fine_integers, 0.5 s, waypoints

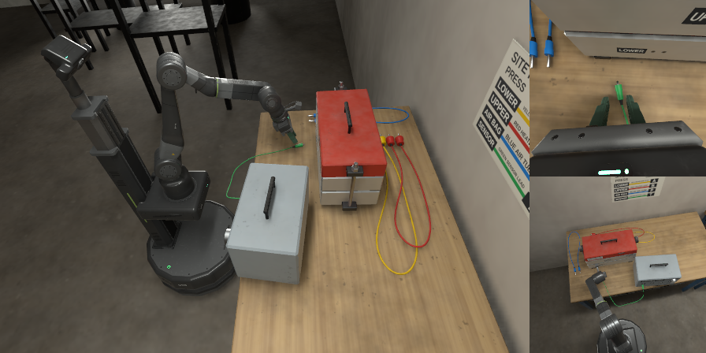R 614 106 906, 38 6 -92, 17 -99 0, 31. Base. Camera 679 -933 1800, -14 67 -73, 99 9 -10
61406,10615,90560,-30368,-2620,-6125,3074,0,0,0

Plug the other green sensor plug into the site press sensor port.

62353,10187,86570,-30055,-3992,-6033,3074,0,5,0
